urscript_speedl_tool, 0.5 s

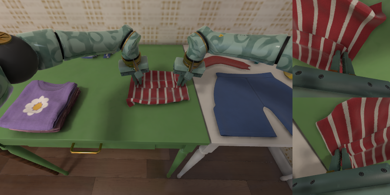R 155 424 440, -10 99 13, -99 -11 9, 6. L -36 420 446, 12 98 14, -99 13 -9, 8. Base. Head 0 50. Camera 1247, 0 77 64, 100 0 0

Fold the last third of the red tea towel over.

speedl(in_tool([-0.002, -0.002, -0.007, 0.00, 0.00, 0.00]), a=5) # right
rq_move(207) # right
speedl(in_tool([-0.002, 0.000, -0.007, 0.00, 0.00, 0.00]), a=5) # left
rq_move(208) # left
set_base([0.000, 0.000, 0.000])
set_head([0.00, 0.00])
